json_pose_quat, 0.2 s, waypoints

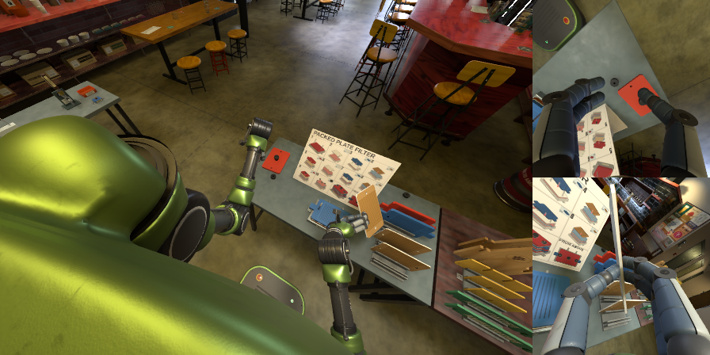R 500 -145 260, 86 -49 -12, -22 -58 78, 0, tips 0 -7 144, 12 7 146, -12 7 146. L 573 386 232, 0 0 -100, 64 77 0, 46, tips 0 32 146, 12 -31 147, -12 -31 147. Base. Camera 93 38 920, 47 29 -84, 53 -85 0
{"right": {"position": [0.500, -0.145, 0.260], "rotation": [0.432, 0.735, 0.144, 0.502], "gripper": 0.000, "thumb": [0.000, -0.007, 0.144], "index": [0.012, 0.007, 0.146], "middle": [-0.012, 0.007, 0.146]}, "left": {"position": [0.573, 0.386, 0.232], "rotation": [0.001, 0.340, 0.940, -0.001], "gripper": 0.046, "thumb": [0.000, 0.032, 0.146], "index": [0.012, -0.031, 0.147], "middle": [-0.012, -0.031, 0.147]}, "base": [0.000, 0.000, 0.000]}

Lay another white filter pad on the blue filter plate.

{"right": {"position": [0.495, -0.113, 0.235], "rotation": [0.480, 0.638, 0.292, 0.526], "thumb": [0.000, 0.021, 0.126], "index": [0.012, -0.017, 0.133], "middle": [-0.012, -0.016, 0.134]}}
